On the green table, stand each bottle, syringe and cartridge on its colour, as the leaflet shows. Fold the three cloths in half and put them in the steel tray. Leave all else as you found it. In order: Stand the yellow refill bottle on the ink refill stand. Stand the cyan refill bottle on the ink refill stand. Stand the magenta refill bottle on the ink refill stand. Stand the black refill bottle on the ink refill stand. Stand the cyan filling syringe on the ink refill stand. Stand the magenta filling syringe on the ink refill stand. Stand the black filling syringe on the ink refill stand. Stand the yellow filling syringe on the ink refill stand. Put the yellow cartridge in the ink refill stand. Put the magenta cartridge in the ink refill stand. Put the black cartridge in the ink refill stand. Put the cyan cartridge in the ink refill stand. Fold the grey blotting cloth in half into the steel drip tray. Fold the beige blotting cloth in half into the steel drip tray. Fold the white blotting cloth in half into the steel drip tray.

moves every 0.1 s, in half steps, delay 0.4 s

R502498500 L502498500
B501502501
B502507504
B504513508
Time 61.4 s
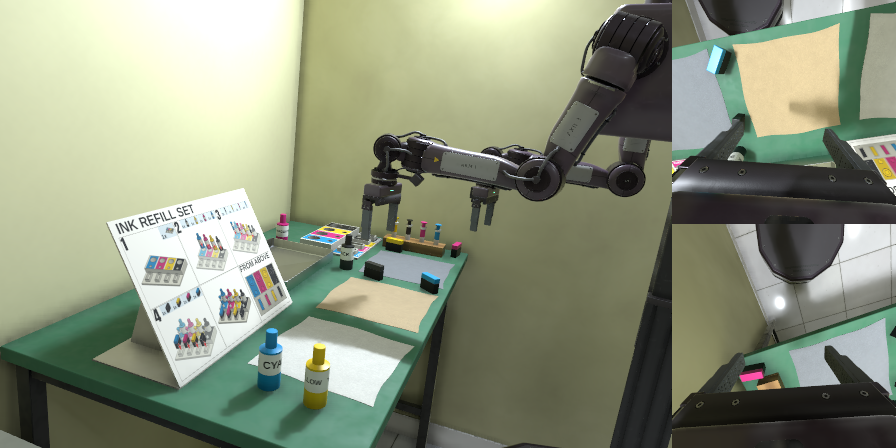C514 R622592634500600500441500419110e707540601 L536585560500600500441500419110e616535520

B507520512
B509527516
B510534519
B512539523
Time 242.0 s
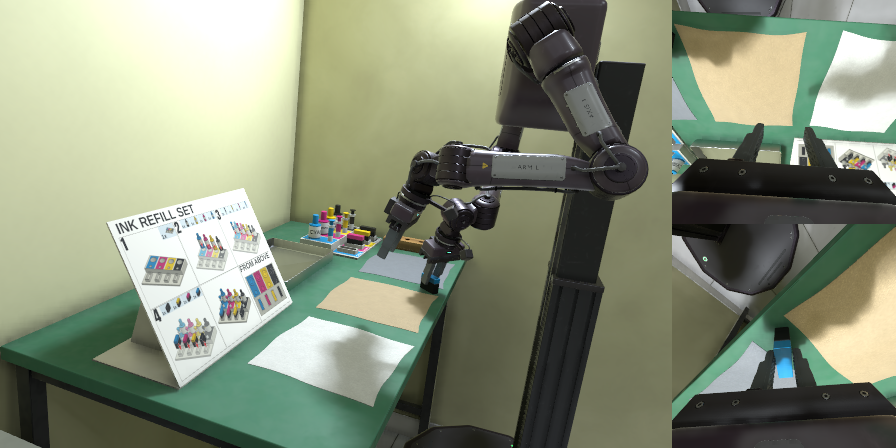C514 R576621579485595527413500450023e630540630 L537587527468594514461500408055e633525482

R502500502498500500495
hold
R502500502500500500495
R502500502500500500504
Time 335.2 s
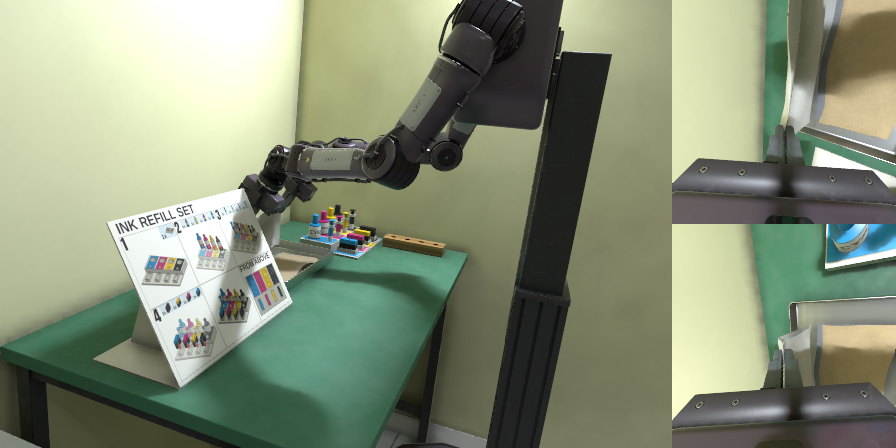C514 R464592627451585519579553469002e582533613 L445591577451585519579553469002e532531500

R502498500
hold
hold
hold
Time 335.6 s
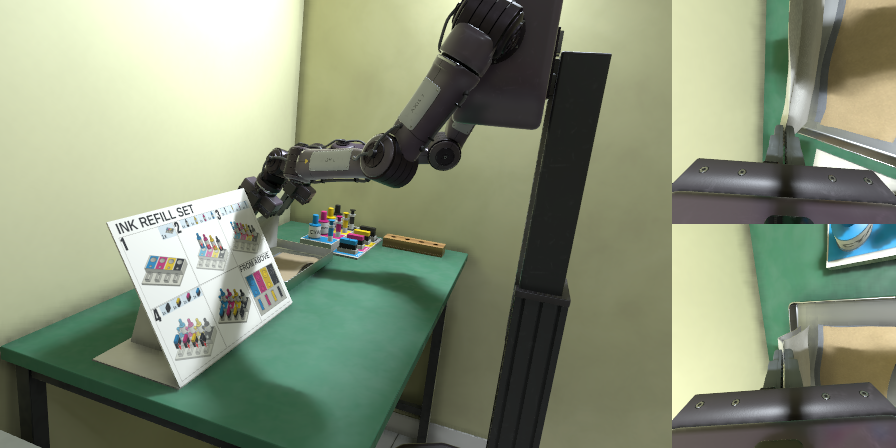C514 R464593627450585519579553469002e582533613 L444592577451585519579553469002e532531500

R502496498
L501496496
hold
R502498498
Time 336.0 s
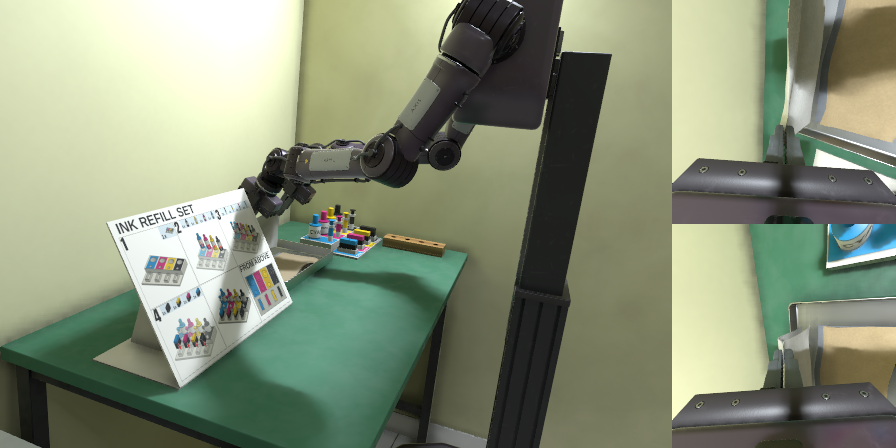C514 R464593627451585519579553469002e581533613 L444593577451585519579553469002e532531500

hold
hold
hold
hold
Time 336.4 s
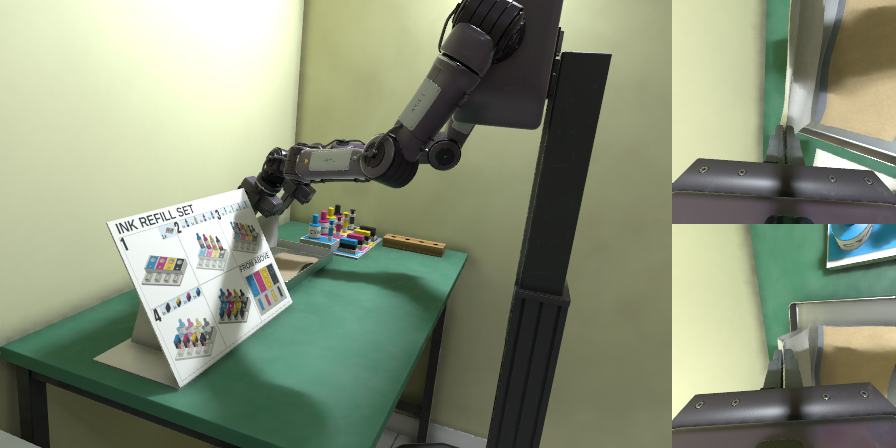C514 R464593627451585519579553469002e581533613 L444592577451585519579553469002e532531500

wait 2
R504500498 L504500500
R504502498 L504504498
R504508498 L504508498
R504512498 L504512498
R505514495 L505514495502498500500
R507516495 L509516495
R511516495502502502500 L513516494500500502500
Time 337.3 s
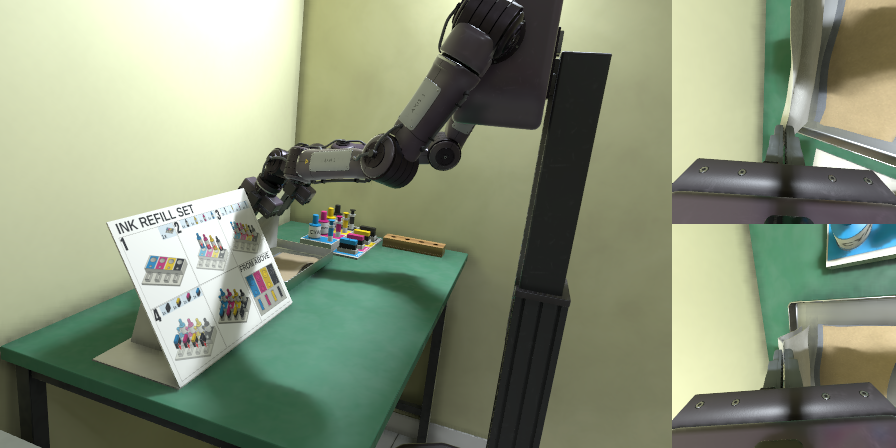C514 R464593626451585519579553469002e582533613 L445593577451585519579553469002e532531500

R515512494 L515514494500500504500
R521510491500500502500 L517510492
R523510491500500504500 L521510489502500504500
R523510491 L523512489
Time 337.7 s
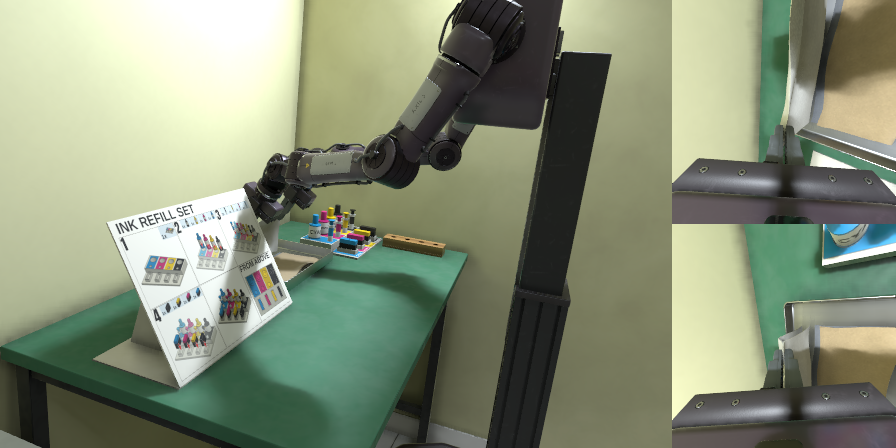C514 R465597626450585519579553469002e582534612 L446597576451585519579553470002e534531500

R521512491502500504500 L523512489502500504500
R521514491502500504500 L521512491500500504500
R521516491502500504500 L521514491501500506500e504504485
R521516491503500506500 L521516491503500506500e504504485
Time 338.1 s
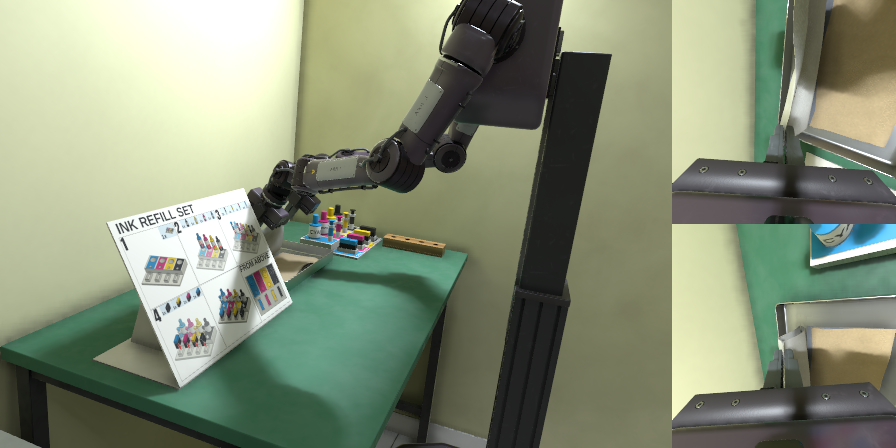C514 R469600624449584520578555469002e587535613 L450600575449583520578555470002e537533496

R523518491503498506500 L521518489503500506500
R521516491501500506500 L521516491503500506500
R521518491501500506500 L523518491503500506500
R521516491503500506500 L521518491503500506500
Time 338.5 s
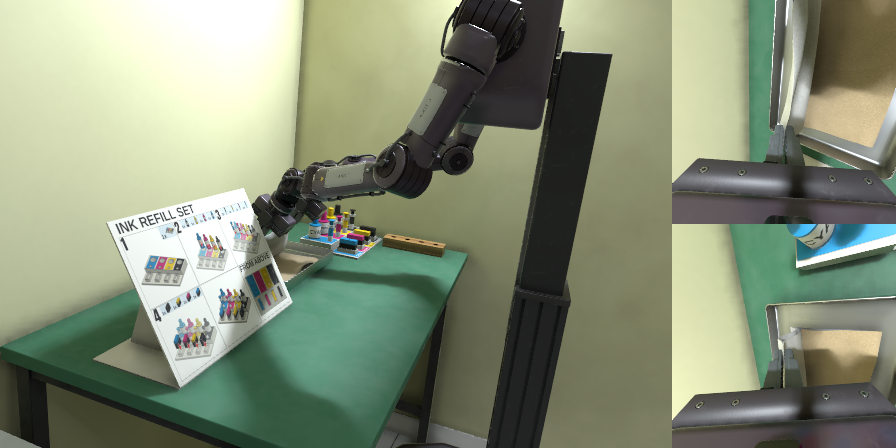C514 R473603623447582521576557470002e592536613 L454603573446582521576558471002e539535492

R521518491503500506500 L521518491501500506500
R519516492503500506500 L519518492501500506500
R519518492503500506500e511504491 L519516492503500506500
R517516494503500506500 L519516492503500506500
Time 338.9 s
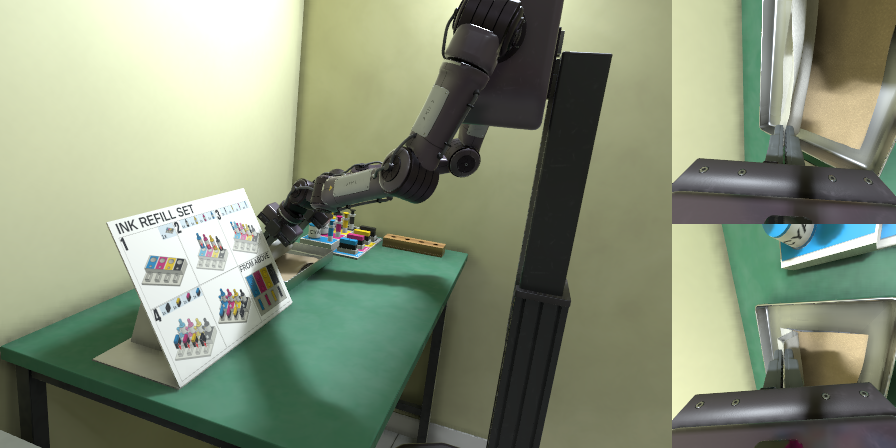C514 R478608621443579522574561471002e596537613 L458607571443579522574562472002e542536490

R517516494503500506500 L517516492503500506500
R517516492503500506500 L517516494503500506500
R517516492503500506500 L517518492
R517516494501500506500 L517516492501500506500
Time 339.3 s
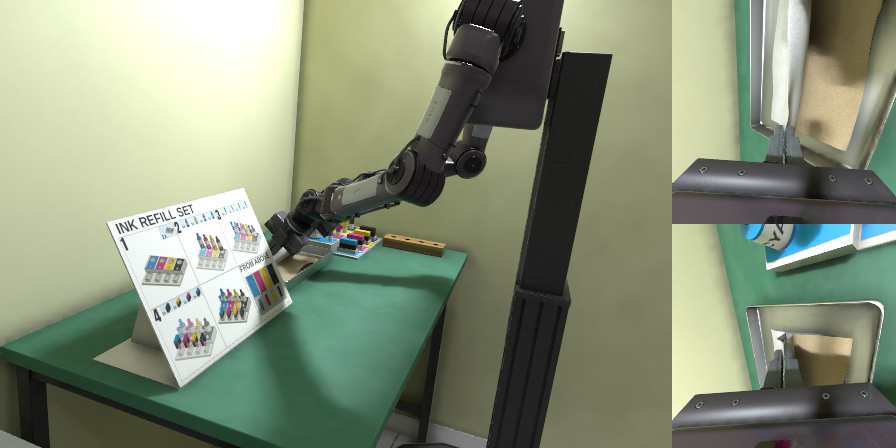C514 R482612619440576524571564472002e600538612 L463612570440576523571565473002e545537488

R517516494501500506500 L517514494503500506500
R515514494502500504500 L515514494503500506500
R513510494502500504500 L513512494e498500500
R509506495 L510508497500500502500
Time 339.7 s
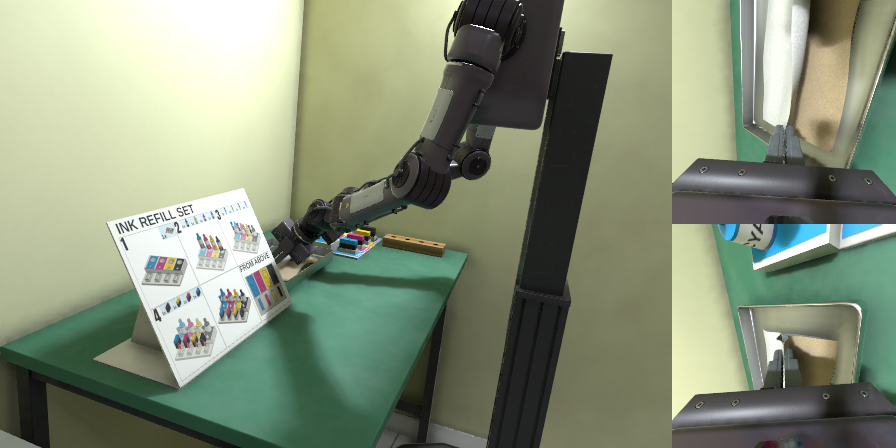C514 R485616618437574525569568473002e603538611 L466616568437574524569568474002e547538487

R506504497500500502500 L504504498500500502500
L504502498
hold
R502498498
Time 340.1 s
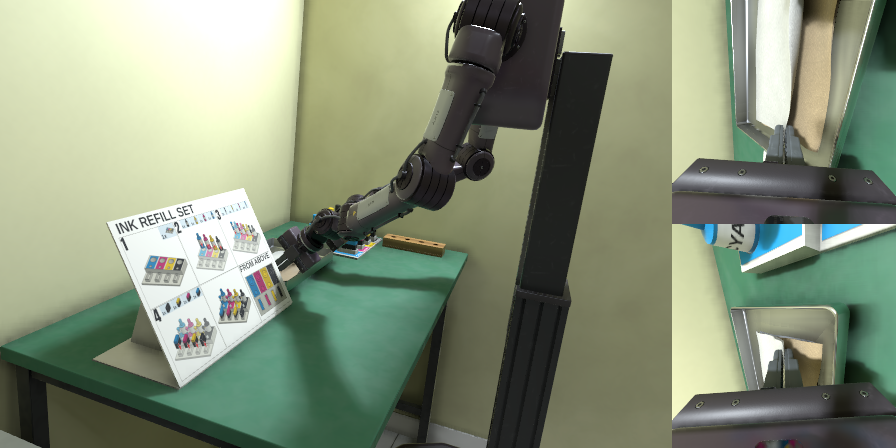C514 R488619617435571525566570474002e604539610 L469619567434571525566570475002e548538487

hold
R502498500500500500516 L502498500500500500516
R502498500
hold
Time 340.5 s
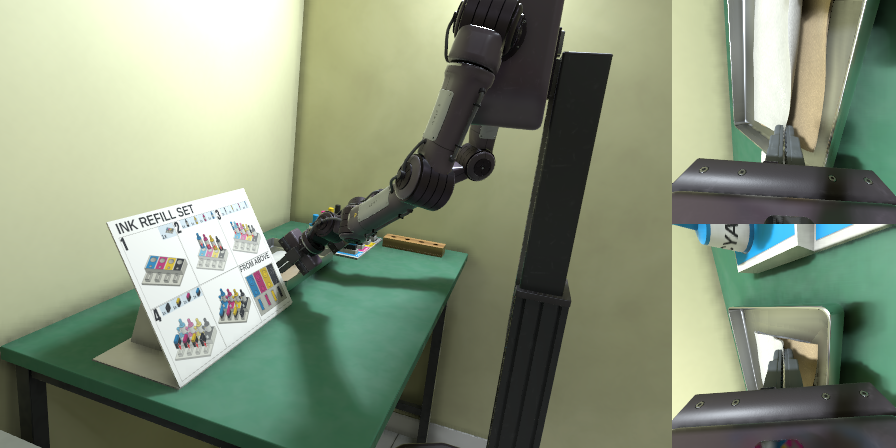C514 R489619616434571525566570474002e604539610 L469619567434571525566571475002e548538487

hold
hold
hold
hold
hold
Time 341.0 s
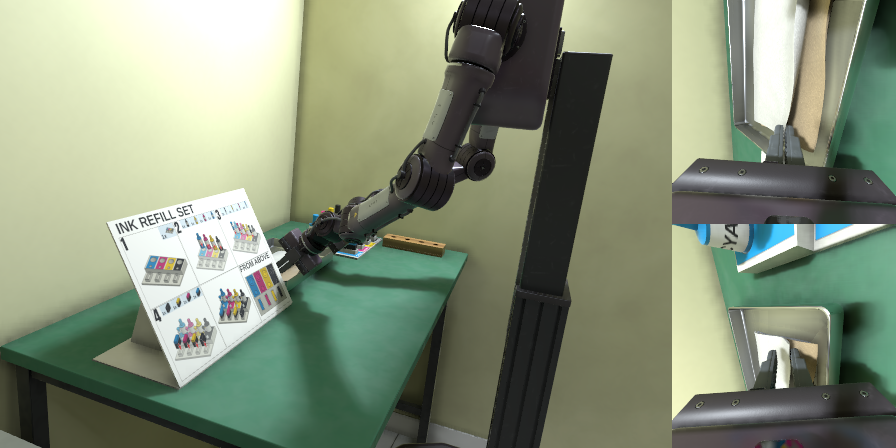C514 R489619617434571525566570474019e604539610 L469619567434571525566571475011e548538487

R504496498 L504496498
R506494497 L506494497
R510490497 L509490495
R514486496 L513486494
R515482494 L517484492
R517482492 L517482492
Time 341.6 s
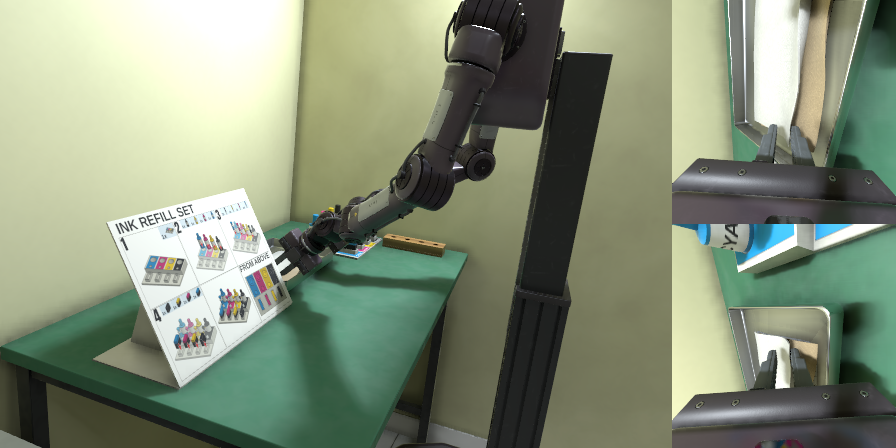C514 R489619616434571525566570474019e605539610 L470619567434571525566571475018e548538486

R519478492 L517478492
R521474491 L519474492
R523470491 L525470491
R525466489 L527464489
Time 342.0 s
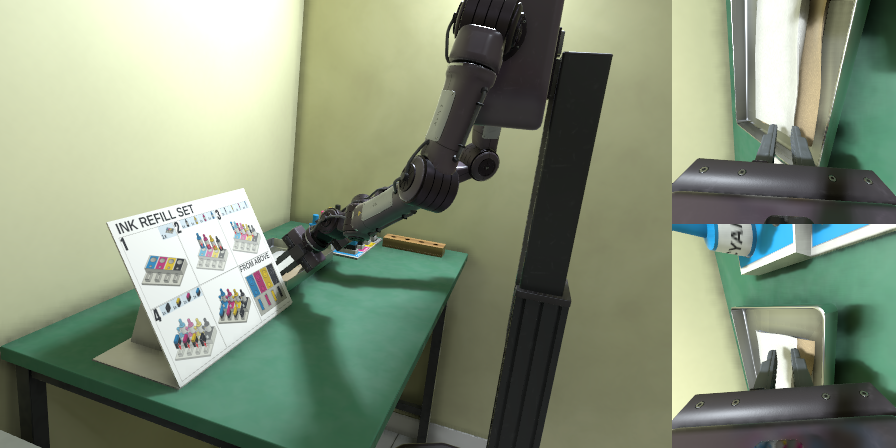C514 R492616615434571525566570474018e609538611 L473616566434571525566571475018e550538482

R525464489 L527464491
R523466491 L523468489e501496476
R517476494 L517476492
R511486495 L509484495
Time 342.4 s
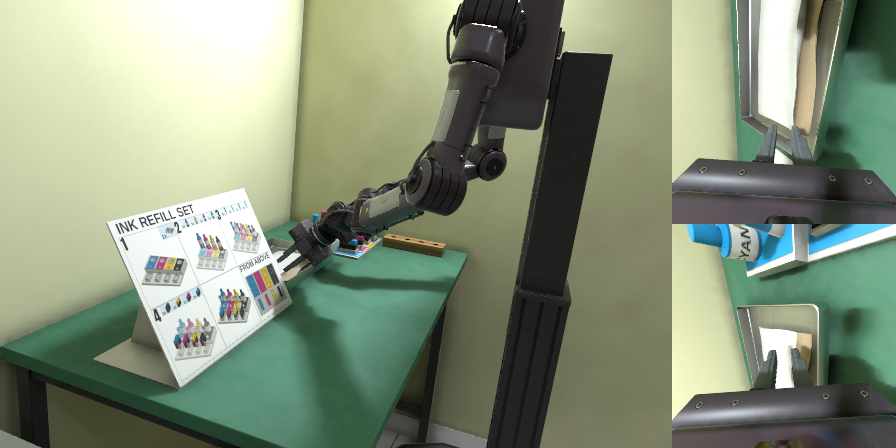C514 R496610614434571525566570474018e615538613 L477610564434571526566571474018e553538477

R506492497
hold
hold
hold
